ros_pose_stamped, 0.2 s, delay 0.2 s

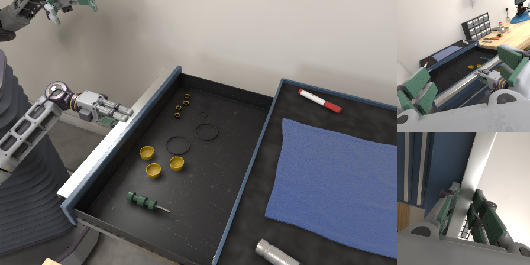R 519 -218 65, 73 -67 -9, 7 -6 100, 25. L 467 55 296, 28 -96 -8, -96 -28 -6, 112. Camera 483 -885 684, 27 63 -73, 93 -38 2
right_pose: {position: {x: 0.5193, y: -0.2181, z: 0.0649}, orientation: {x: 0.675, y: 0.297, z: 0.272, w: 0.618}}
right_gripper: {position: 0.0250}
left_pose: {position: {x: 0.4673, y: 0.0550, z: 0.2963}, orientation: {x: 0.575, y: -0.458, z: 0.555, w: 0.390}}
left_gripper: {position: 0.1120}

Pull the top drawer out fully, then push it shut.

right_pose: {position: {x: 0.5470, y: -0.2424, z: 0.0651}, orientation: {x: 0.680, y: 0.302, z: 0.269, w: 0.611}}
right_gripper: {position: 0.0005}
left_pose: {position: {x: 0.4661, y: 0.0572, z: 0.2965}, orientation: {x: 0.575, y: -0.458, z: 0.555, w: 0.390}}
